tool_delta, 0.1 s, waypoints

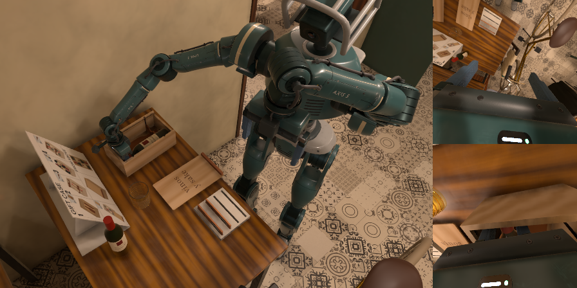R -335 1234 858, 14 99 -6, -68 14 72, 35. L 137 604 467, 0 100 0, 82 0 -58, 110. Base. Camera 2025, 3 79 61, 100 -4 0

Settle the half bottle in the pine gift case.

R499500500505500500500 L500500500 B500500500
